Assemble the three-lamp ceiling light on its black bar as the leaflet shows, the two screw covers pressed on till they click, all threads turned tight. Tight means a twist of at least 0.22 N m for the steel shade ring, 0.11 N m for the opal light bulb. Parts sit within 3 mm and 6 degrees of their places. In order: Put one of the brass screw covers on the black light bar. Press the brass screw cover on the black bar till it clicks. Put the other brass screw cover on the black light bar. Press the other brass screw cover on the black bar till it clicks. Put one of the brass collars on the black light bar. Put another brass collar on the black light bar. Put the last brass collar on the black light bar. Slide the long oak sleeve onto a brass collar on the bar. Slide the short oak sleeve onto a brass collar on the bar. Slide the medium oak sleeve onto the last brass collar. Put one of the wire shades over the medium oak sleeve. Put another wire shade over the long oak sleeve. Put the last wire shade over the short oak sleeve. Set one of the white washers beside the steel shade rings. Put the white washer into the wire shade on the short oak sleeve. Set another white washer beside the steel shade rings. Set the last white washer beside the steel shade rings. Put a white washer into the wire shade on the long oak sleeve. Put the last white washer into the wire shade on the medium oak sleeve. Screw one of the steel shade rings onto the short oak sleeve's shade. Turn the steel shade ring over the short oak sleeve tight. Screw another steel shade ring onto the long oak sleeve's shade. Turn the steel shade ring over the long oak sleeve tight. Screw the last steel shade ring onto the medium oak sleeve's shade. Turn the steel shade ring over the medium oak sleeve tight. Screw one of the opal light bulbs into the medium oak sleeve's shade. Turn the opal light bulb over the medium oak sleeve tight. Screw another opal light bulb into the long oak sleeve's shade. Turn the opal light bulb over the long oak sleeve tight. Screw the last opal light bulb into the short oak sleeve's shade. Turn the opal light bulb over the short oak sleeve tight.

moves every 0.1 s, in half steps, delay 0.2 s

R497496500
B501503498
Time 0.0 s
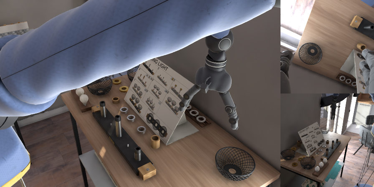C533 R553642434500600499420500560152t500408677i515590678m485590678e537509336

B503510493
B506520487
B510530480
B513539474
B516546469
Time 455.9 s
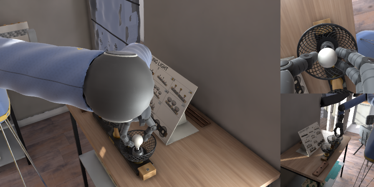C533 R493687452501600501400501494036t500469677i515527678m485527678e487562352

R494500500498592501500e500504497
R494500500498594501500
R494500500501594502500e497504497
R493500498501592502500
R492500499501594502500
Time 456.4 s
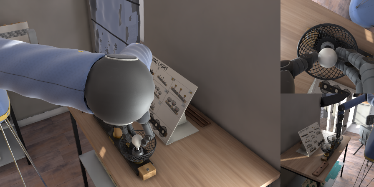C533 R493687452500600500433500574036t500469676i515527678m485528678e487562352

R493500501501594502500
R493500501501592502500e497506497
R493500501501592502500
R494500502501594502500
R494500502501592502500e496508493
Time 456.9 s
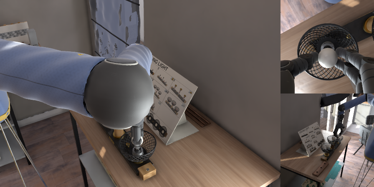C533 R493687452500600500516500599036t500470676i515528678m485528678e487564352

R494500502500592500500
R494500502500592500500
R496500501501588502500t500507498i500495499m500495499e496508495
R496500501501554502500t500502500i500498500m500498500
R494500500t500499500i500501500m500501500
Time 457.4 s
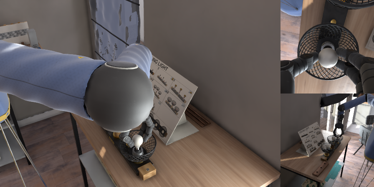C533 R492688452500600500586500551036t500470676i515528678m485528678e487565352

Rt500497500i500502500m500502500
R494500500500492500500t500496500i500503500m500503500
R494498500500460500500t500495500i500504500m500504500
R497496500500426497500t500495500i500506500m500506500
R497496500500410497500m500504500e497496500
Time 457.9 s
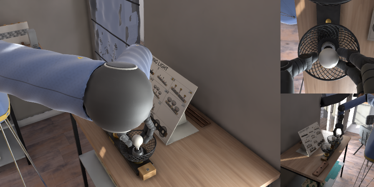C533 R492688451499600500583501556044t500466676i515532678m485532678e487566351

R497498500500406500500i500503500
R500496500500406500500
R500498500500406500500e498496501
R498498501499406498500
R500496503499406498500
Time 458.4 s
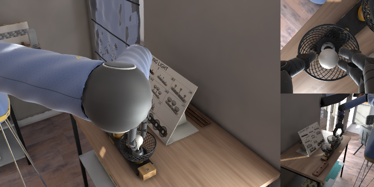C533 R492688451500600500510500600051t500463676i515537679m485536678e487564351

R498496501500406500500e498498501
R498496501500406500500
R497498503499408498500
R497498503499408498500e501494502
R497498503500408500500
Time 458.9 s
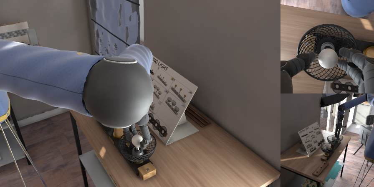C533 R493688451500600500428500569051t500463676i515537679m485536678e487563352

R497496503500408500500
R497498500500408500500e497500497
R498496501499406498500
R497496503500406497500e499492498
R495496504500408500500
